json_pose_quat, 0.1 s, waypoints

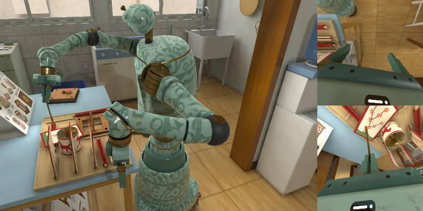R 595 46 233, 11 44 -89, -96 26 1, 5. L 239 486 175, 1 -1 -100, 0 100 -1, 110. Base. Camera 208 1031 717, -14 -87 -48, -99 15 2
{"right": {"position": [0.595, 0.046, 0.233], "rotation": [0.182, -0.590, 0.774, 0.143], "gripper": 0.005}, "left": {"position": [0.239, 0.486, 0.175], "rotation": [0.004, 0.000, 1.000, -0.005], "gripper": 0.110}, "base": [0.000, 0.000, 0.000]}

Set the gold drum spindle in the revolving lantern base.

{"right": {"position": [0.599, 0.009, 0.238], "rotation": [0.176, -0.563, 0.797, 0.131], "gripper": 0.000}, "left": {"position": [0.240, 0.486, 0.176], "rotation": [0.000, 0.000, 1.000, 0.000]}, "base": [0.000, 0.000, -0.001]}
